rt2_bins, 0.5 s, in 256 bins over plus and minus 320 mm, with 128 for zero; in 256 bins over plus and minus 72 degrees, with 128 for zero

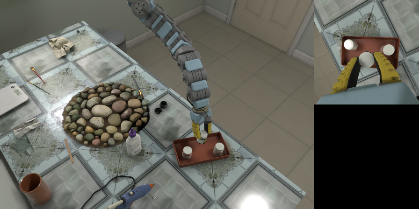R 196 611 127, 6 36 -93, 99 -14 1, 36. Base. Camera 761 986 1085, -40 -51 -76, -79 61 1

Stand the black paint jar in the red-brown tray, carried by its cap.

0 128 130 126 128 129 129 244 128 128 128
